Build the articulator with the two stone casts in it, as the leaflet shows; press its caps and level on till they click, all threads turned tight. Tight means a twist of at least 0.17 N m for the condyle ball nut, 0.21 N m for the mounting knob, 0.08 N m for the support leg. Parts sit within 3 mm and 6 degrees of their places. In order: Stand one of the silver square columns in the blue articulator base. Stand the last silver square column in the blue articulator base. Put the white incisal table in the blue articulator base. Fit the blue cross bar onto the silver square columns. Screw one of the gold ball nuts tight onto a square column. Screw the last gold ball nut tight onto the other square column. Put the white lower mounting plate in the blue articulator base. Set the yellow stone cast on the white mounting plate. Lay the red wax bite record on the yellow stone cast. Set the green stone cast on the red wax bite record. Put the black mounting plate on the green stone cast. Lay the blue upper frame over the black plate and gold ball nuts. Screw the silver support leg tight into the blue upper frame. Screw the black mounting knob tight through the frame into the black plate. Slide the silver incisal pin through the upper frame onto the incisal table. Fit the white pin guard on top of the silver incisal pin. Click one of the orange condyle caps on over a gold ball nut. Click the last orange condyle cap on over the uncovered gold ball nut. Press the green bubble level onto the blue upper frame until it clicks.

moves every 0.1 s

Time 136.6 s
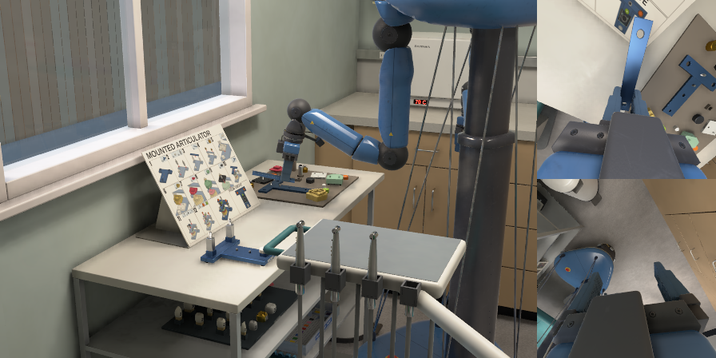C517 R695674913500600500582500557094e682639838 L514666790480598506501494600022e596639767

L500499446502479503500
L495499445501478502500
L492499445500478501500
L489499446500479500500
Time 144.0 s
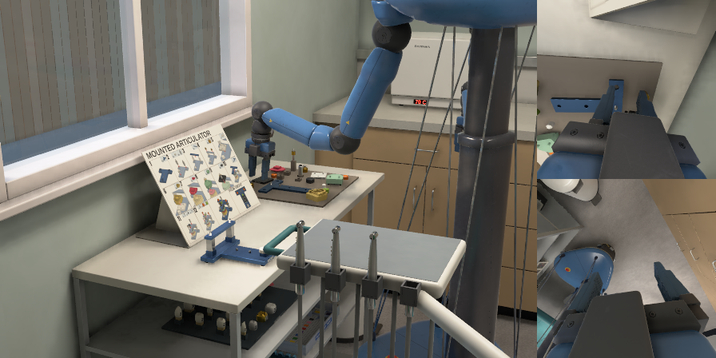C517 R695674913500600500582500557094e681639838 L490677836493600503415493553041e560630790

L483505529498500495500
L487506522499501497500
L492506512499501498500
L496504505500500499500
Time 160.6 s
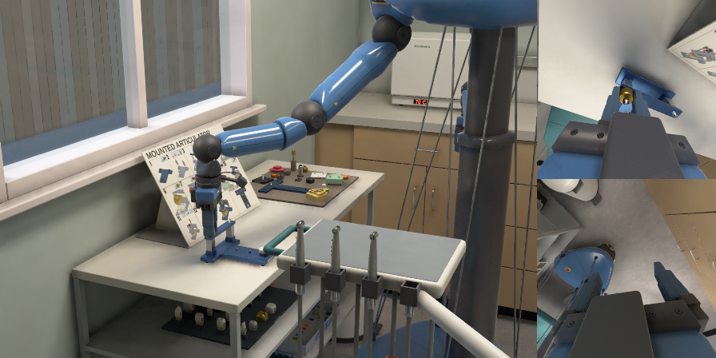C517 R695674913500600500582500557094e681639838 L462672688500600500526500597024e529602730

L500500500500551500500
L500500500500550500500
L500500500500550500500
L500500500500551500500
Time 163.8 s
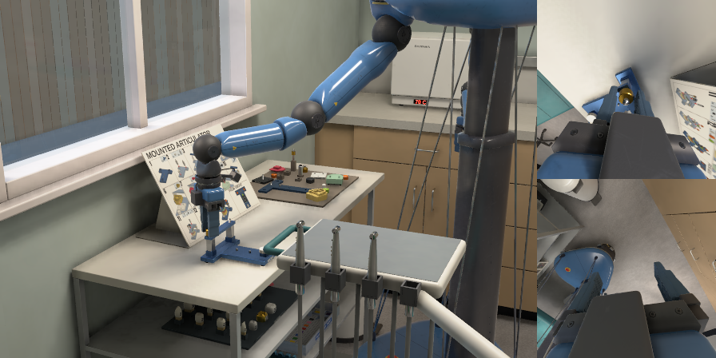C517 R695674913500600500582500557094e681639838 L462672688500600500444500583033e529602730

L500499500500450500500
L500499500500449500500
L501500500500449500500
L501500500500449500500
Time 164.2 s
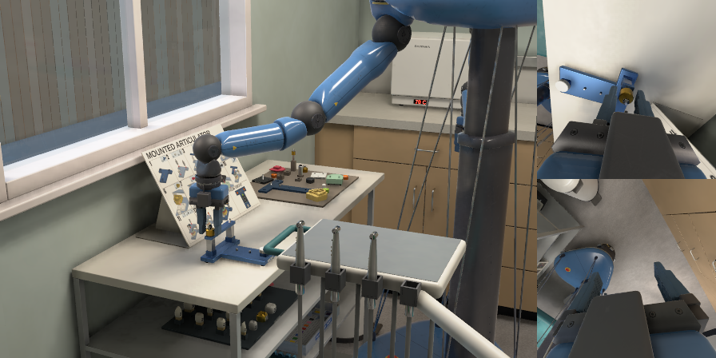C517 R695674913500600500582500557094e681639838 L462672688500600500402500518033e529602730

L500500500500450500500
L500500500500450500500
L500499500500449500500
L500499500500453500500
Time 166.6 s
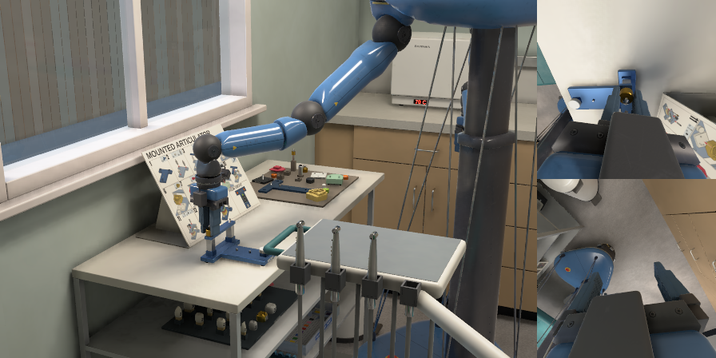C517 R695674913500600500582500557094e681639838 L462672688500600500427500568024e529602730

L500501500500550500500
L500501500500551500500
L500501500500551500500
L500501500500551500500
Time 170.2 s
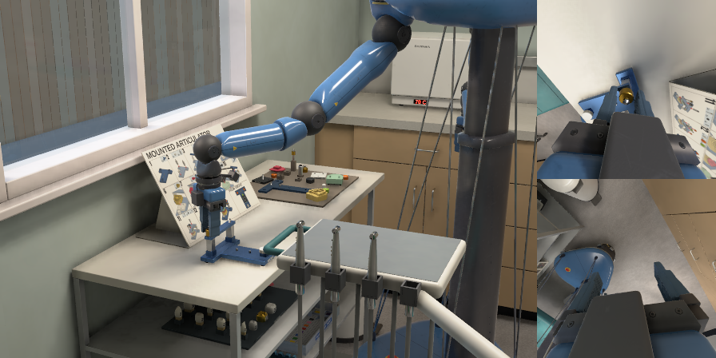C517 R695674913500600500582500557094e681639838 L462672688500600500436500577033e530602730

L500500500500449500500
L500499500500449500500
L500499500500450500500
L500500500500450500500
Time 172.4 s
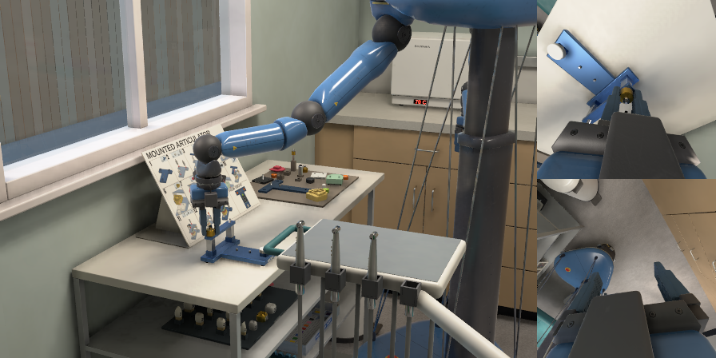C517 R695674913500600500582500557094e681638838 L462672688500600500403500478024e529602730

L500501500500551500500
L500501499500551500500
L500501499500552500500
L500501500500552500500
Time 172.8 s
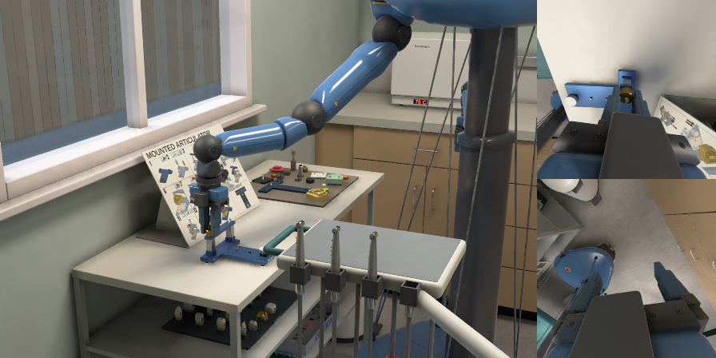C517 R695674913500600500582500557094e681639838 L462672688500600500422500562024e529602730

L500501500500551500500
L500501500500551500500
L500501500500552500500
L500501500500552500500
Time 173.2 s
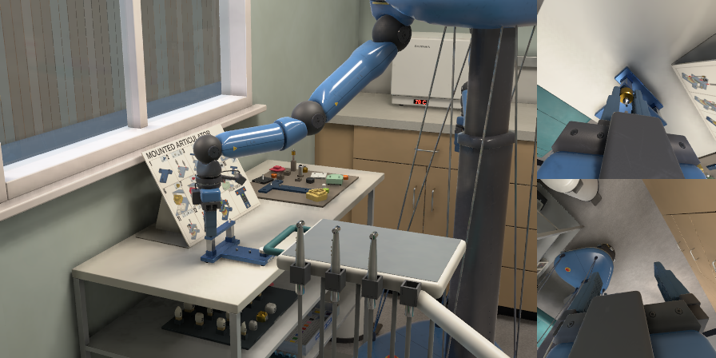C517 R695674913500600500582500557094e681639838 L462672688500600500480500598024e529602730

L500501500500551500500
L500501500500551500500
L500501500500551500500
L500501500500551500500
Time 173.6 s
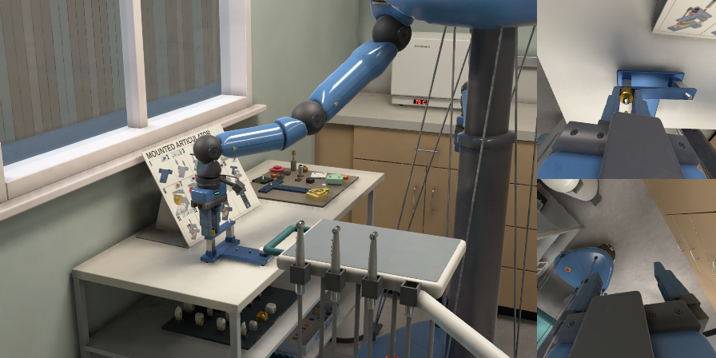C517 R695674913500600500582500557094e681639838 L462672688500600500564500577024e529602730

L500501500500552500500
L500501500500552500500
L500501500500551500500
L500501500500551500500
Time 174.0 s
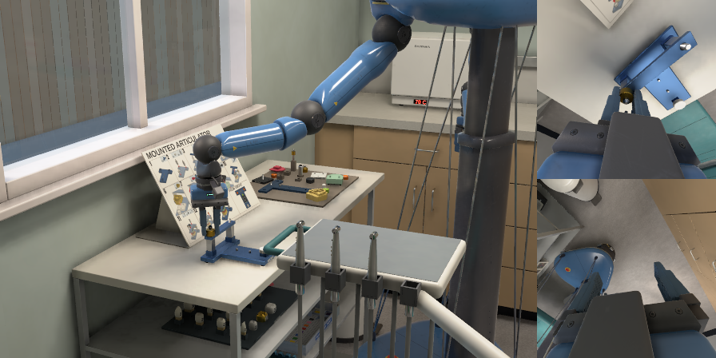C517 R695674913500600500582500557094e681639838 L462672688500600500600500508024e529602730

L500501501500552500500
L500501501500548500500
L500501500500530500500
hold
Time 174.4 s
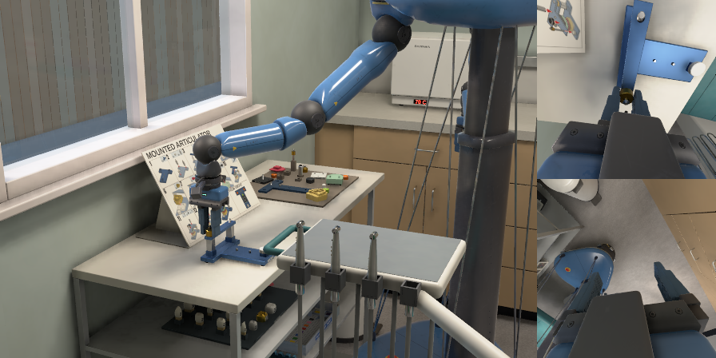C517 R695674913500600500582500557094e681639838 L462672688500600500589500454024e529602730

L500500500
hold
hold
L500500500500501500516
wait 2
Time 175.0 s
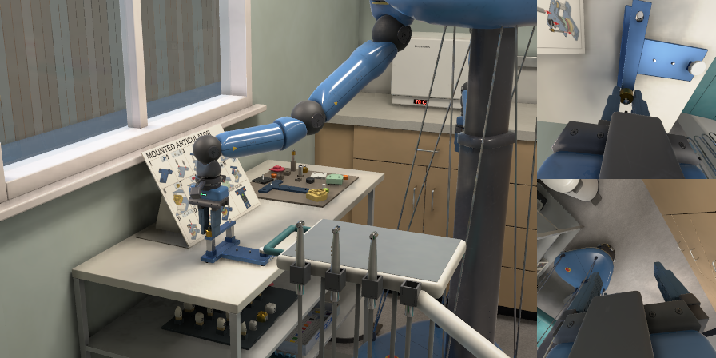C517 R695674913500600500582500557094e681639838 L462672688500600500589500454024e529602730

hold
hold
hold
L500498500
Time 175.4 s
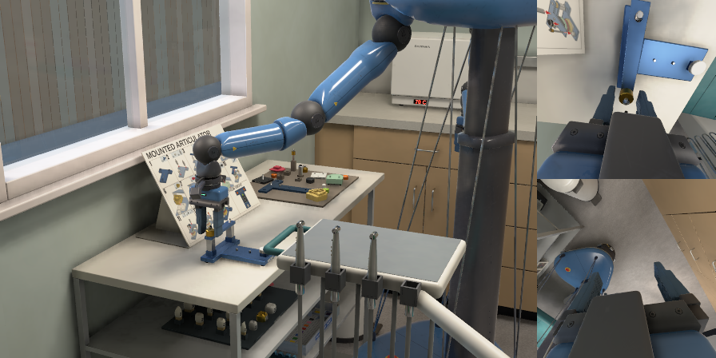C517 R695674913500600500582500557094e681639838 L462672688500600500589500454040e529602730

L500492500
L501483501
L502471505
L504464512500502501500
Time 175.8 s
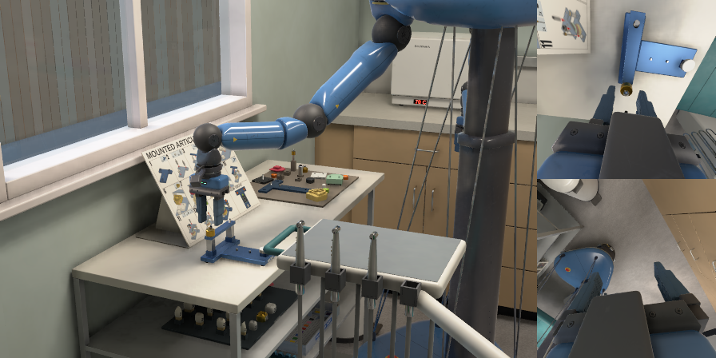C517 R695674913500600500582500557094e681639838 L462662690500600500588500453040e531604731

L509470526500505502500
L514482540500507502500
L516494548500508503500
L517502550500508503500
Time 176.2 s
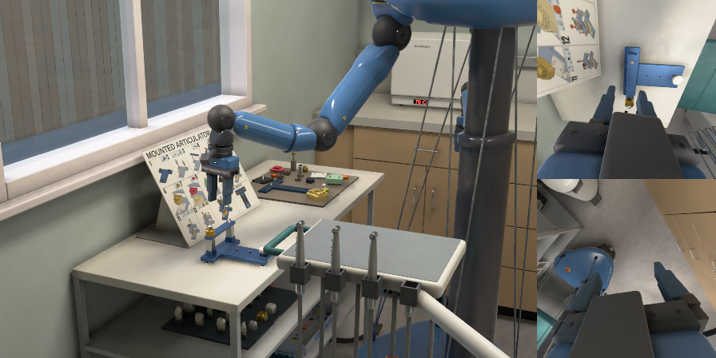C517 R695674913500600500582500557094e681639838 L468656708494600499583504444040e539617741

L517505550500508502500
L517506550500509503500
L517506550500509503500
L517506550500508503500
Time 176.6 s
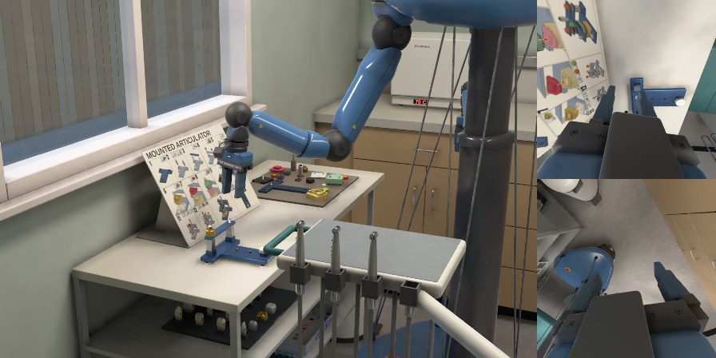C517 R695674913500600500582500557094e681639838 L476658730489599499574507433040e551628753

L516505550501508503500
L516505550501509503500
L517505550500509503500
L517506550500508502500
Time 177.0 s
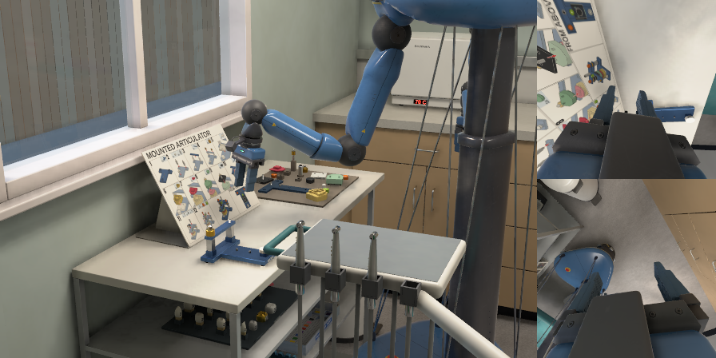C517 R695674913500600500582500557094e681639838 L483660752485599501564511424040e563634763

L517505550501508502500
L517505549501509502500
L517505549500509502500
L517505549500509501500
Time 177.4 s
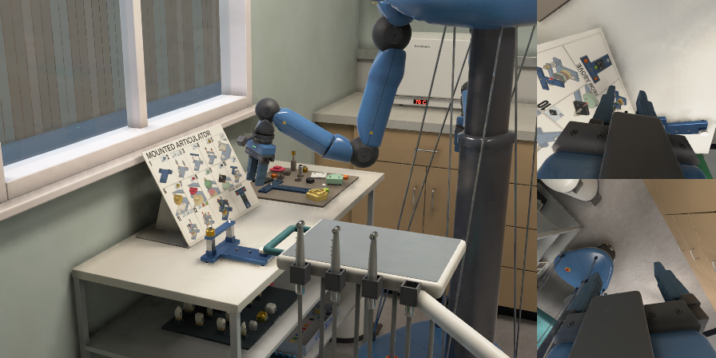C517 R695674913500600500582500557094e681639838 L491662774482598503553512416040e574637768

L517505550500508500500
L516505550500508500500
L517505549501509500500
L517505549501509500500
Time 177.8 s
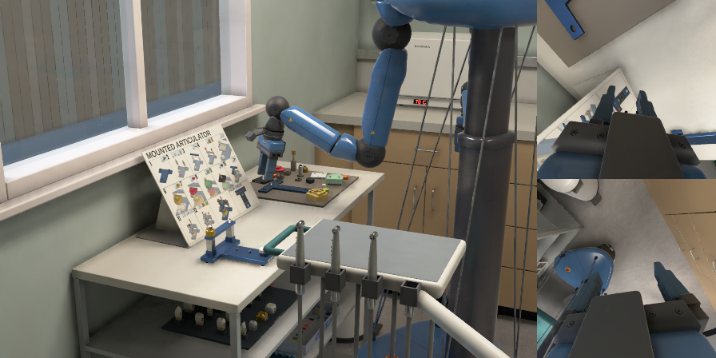C517 R695674913500600500582500557094e681639838 L499664797482598505542512410040e579638772

L517505550500508499500
L518505549499508499500
L518505549500508498500
L517505550500509498500
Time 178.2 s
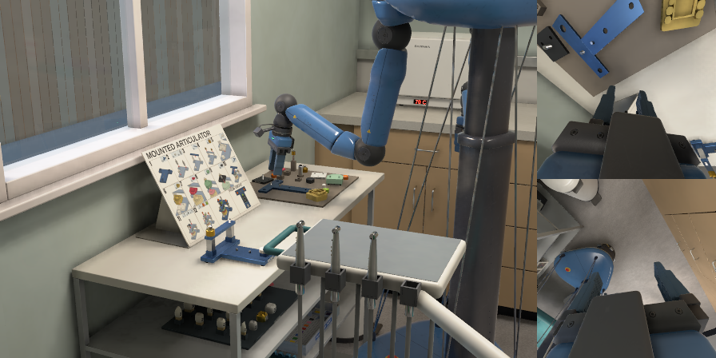C517 R695674913500600500582500557094e681639838 L507667819485599506530510405040e580638775

L517505550499509498500
L518505549499508497500
L517504549499508497500
L517504550499509497500
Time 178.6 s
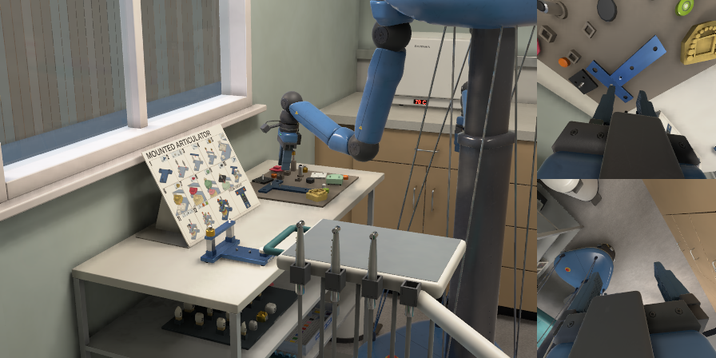C517 R695674913500600500582500557094e681639838 L515669841489599505518507402040e576636783

L518505549499509497500
L518505549499508497500
L518504549499508497500
L518504549499508497500
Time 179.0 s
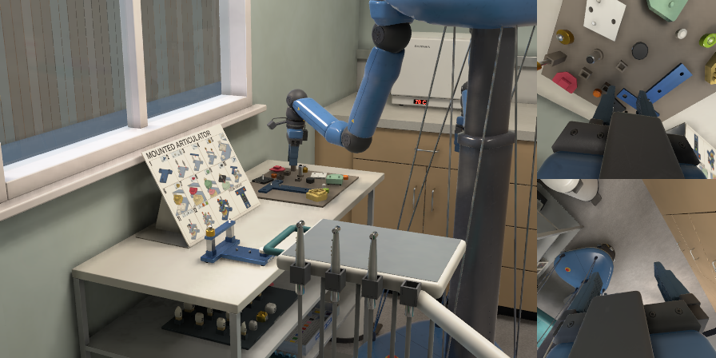C517 R695674913500600500582500557094e681639838 L523671863494600503505504400040e572632795

L517504549499508497500
L517504549499509497500
L517506547499508497500
L516508544499507498500
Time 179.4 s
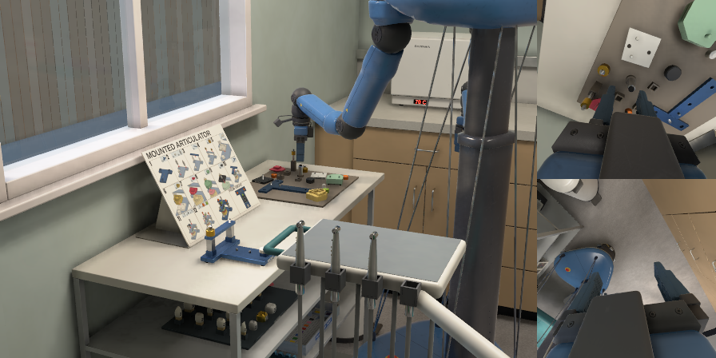C517 R695674913500600500582500557094e681639838 L531674884498600501493501400040e569625811

L512510535499506498500
L509512525500505499500
L505512514500503499500
L501509506
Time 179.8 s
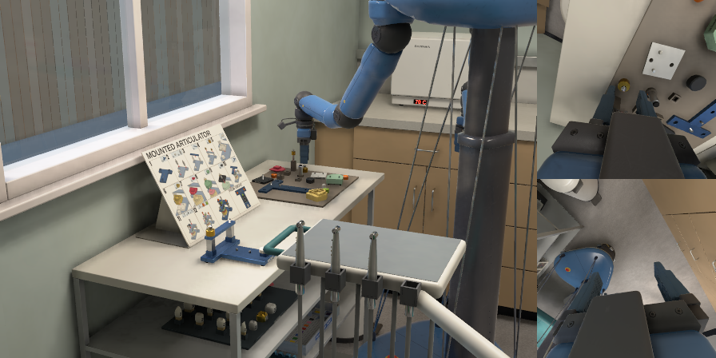C517 R695674913500600500582500557094e681639838 L535679894500600499487499401040e568618821

L500505502
L500503500
hold
hold
hold
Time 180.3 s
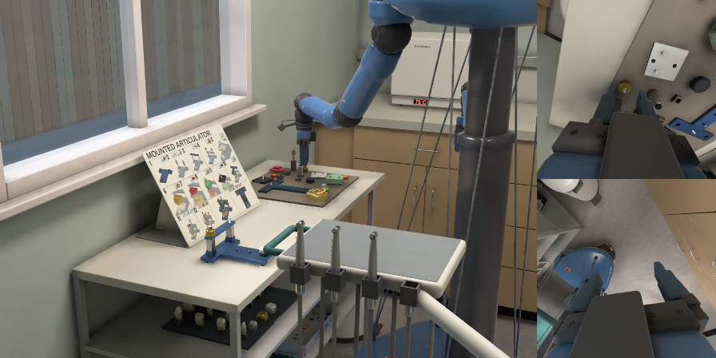C517 R695674913500600500582500557094e681639838 L535681894500600500487500401040e568618821

L500502501500506500500
L501505501500511500500
L502511501500511500500
L501516501500509500500
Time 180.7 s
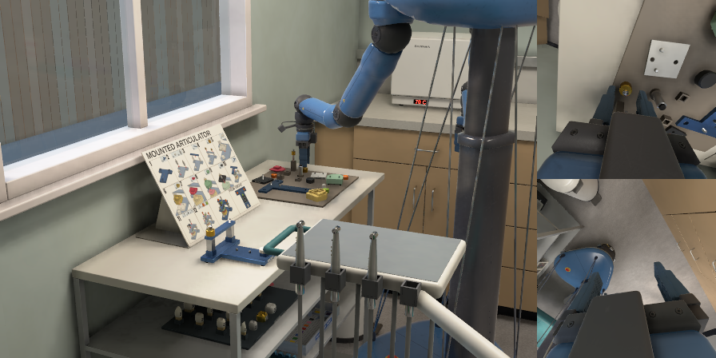C517 R695674913500600500582500557094e681639838 L535683894500600500474500403040e568617822

L500515501
L500510500501501500500
L500505500
L500501500
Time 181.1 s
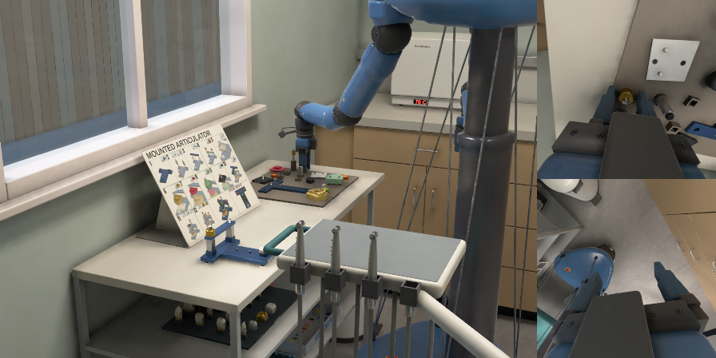C517 R695674913500600500582500557094e681639838 L535688895500600500470500405040e567617822

hold
L500499500500500500460
L500500500
hold
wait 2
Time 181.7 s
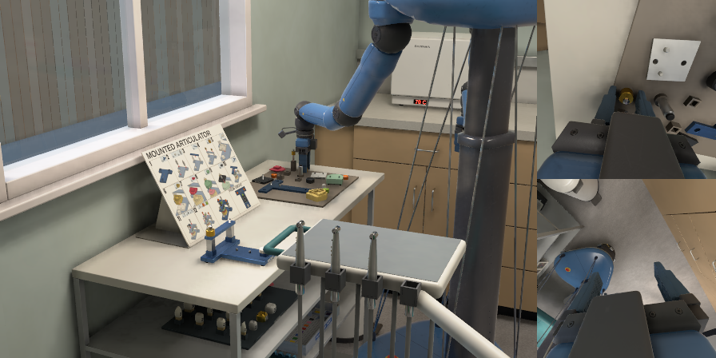C517 R695674913500600500582500557094e681639838 L535688895500600500470500405029e567617822

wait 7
L501499500
hold
hold
hold
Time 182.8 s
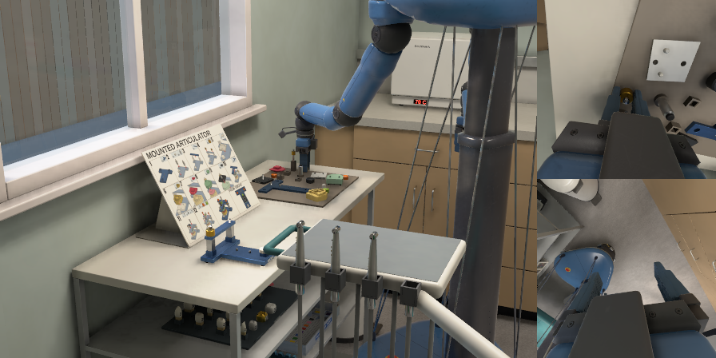C517 R695674913500600500582500557094e681639838 L536688895500600500470500405024e567617822

L500492499
L499483498500499501500
L497474491500495501500
L494468480501489501500
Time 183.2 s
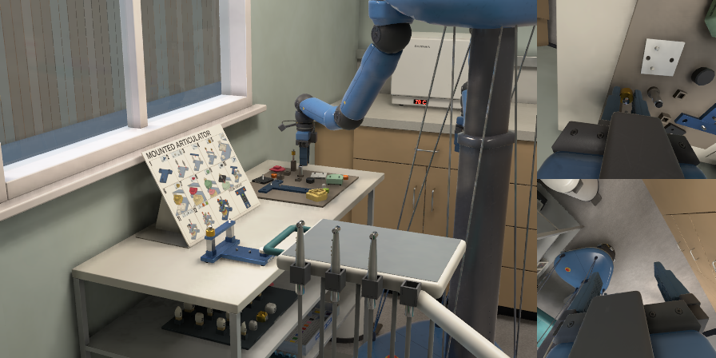C517 R695674913500600500582500557094e681639838 L535681893499600501473500404024e568619820

L489473467502480501500
L485482457502474502500
L482490452502471502500
L482495450503470502500
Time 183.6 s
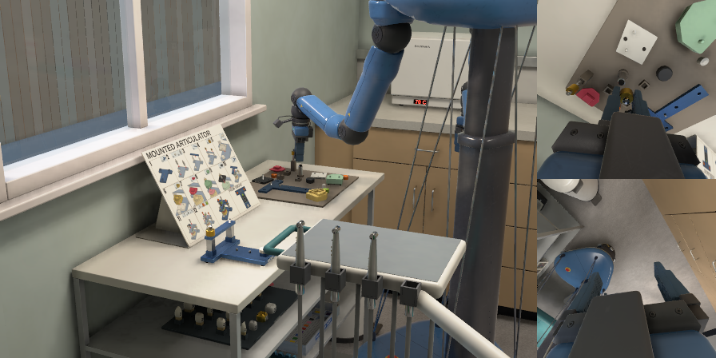C517 R695674913500600500582500557094e682639838 L528672873495600504515505401024e570628805

L482497450503470502500
L482496450503470502500
L482496450504470501500
L482496450504470501500
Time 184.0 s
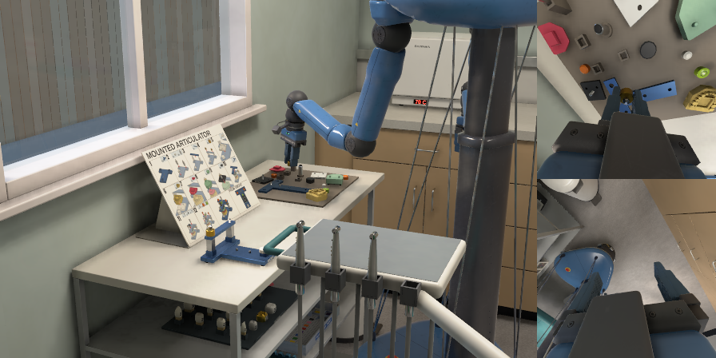C517 R695674913500600500582500557094e681639838 L521670854491599507553511416024e574635790

L482496450504470501500
L482496450504470501500
L482497450503470501500
L483496451503470500500
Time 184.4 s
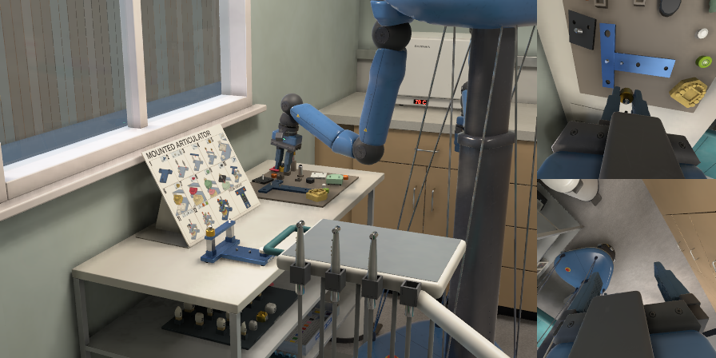C517 R695674913500600500582500557094e682639838 L512669828486599508587517454024e579637778

L483496450504470500500
L482496450504470499500
L482496450503470499500
L483496449503470499500
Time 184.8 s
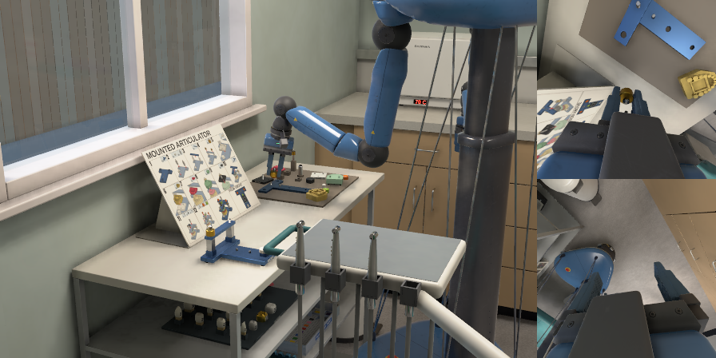C517 R695674913500600500582500557094e682639838 L504667806483598507599517500024e582638773

L483496449503471498500
L483496450503471498500
L482496450503470498500
L482496450502470497500
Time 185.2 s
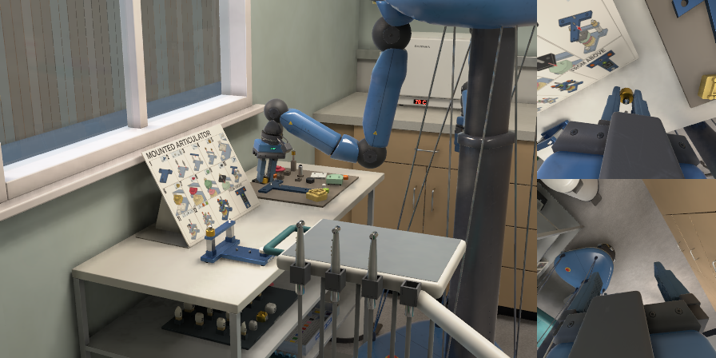C517 R695674913500600500582500557094e682639838 L498665787484598506591513539024e580638770

L483496450502470496500
L483496449502470497500
L483496449502471497500
L483496450502471496500
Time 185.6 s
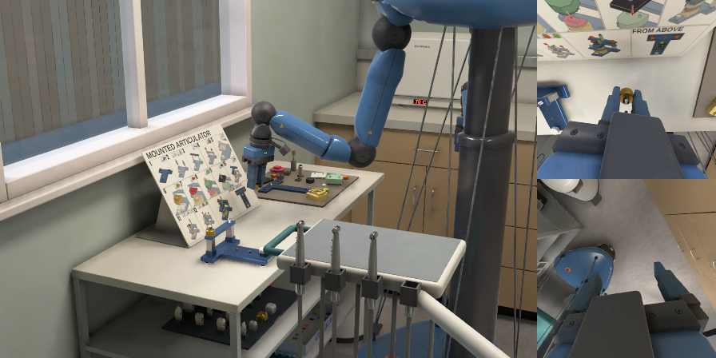C517 R695674913500600500582500557094e682639838 L489663761488599503561505579024e571637767

L484496450501470496500
L484496449501470496500
L483495449501470496500
L483495450501470496500
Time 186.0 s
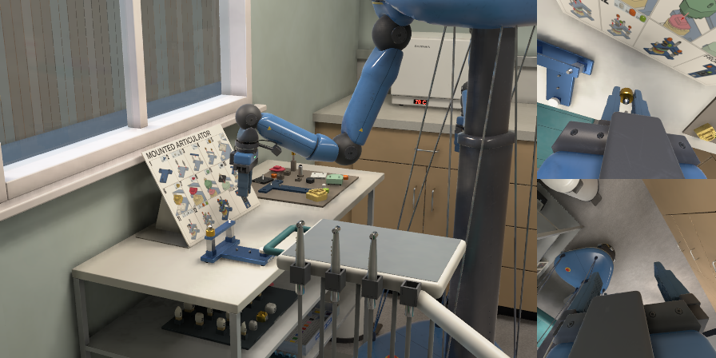C517 R695674913500600500582500557094e682639838 L483662741493600501524501597024e559632760

L484495451501471496500
L485495453500472496500
L487496459499476497500
L490497467499481498500
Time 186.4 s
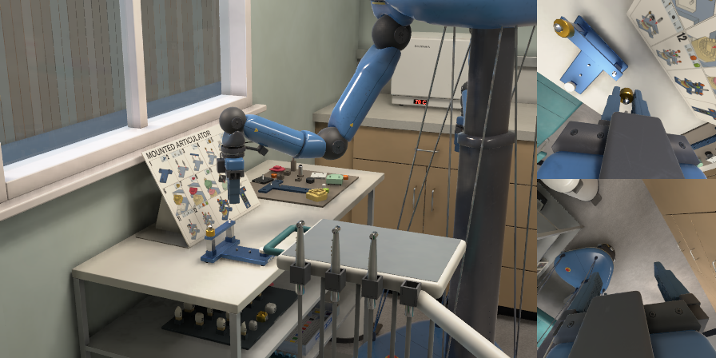C517 R695674913500600500582500557094e682639838 L476660719499600500478500598024e548625750

L493497477500486499500
L495497486500491500500
L497498492500495500500
hold
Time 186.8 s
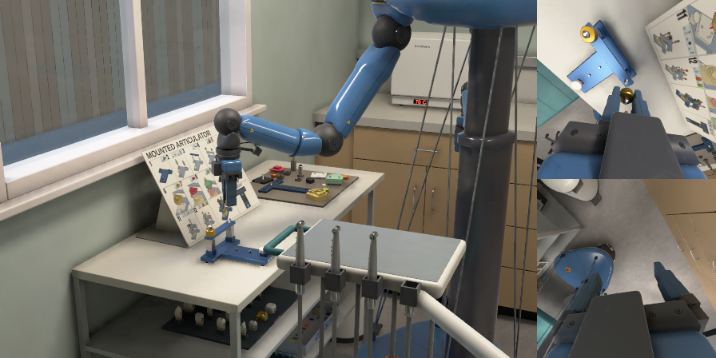C517 R695674913500600500582500557094e681639838 L474659713500600500466500594024e544622746

L500500499500499500500
hold
hold
L500499500
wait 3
L499499500
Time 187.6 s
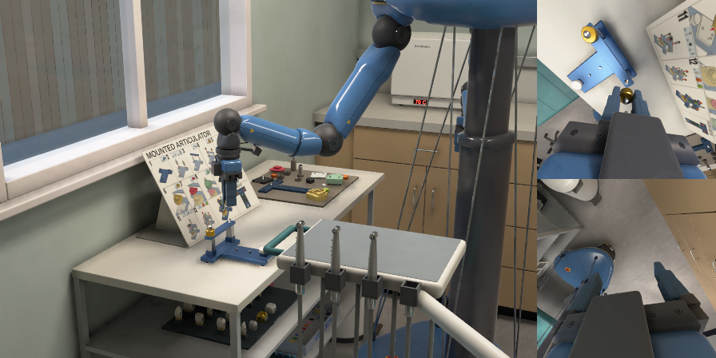C517 R695674913500600500582500557094e681639838 L474659713500600500466500594024e544622746

hold
hold
hold
L500505500500502500500
L500511500500504500500
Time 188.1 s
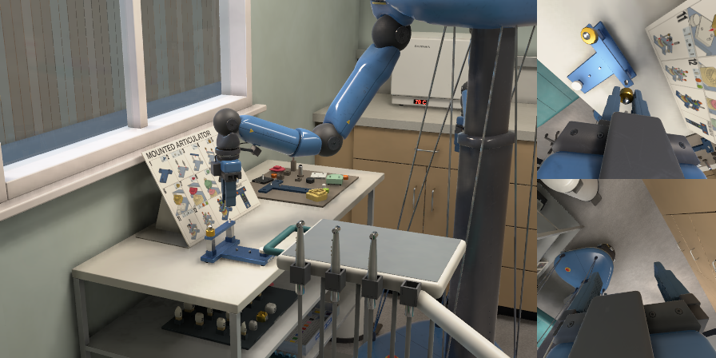C517 R695674913500600500582500557094e681639838 L473660713500600500467500594024e544622746

L500515500500503500500
L500516500500502500500
L500513500
L500509500
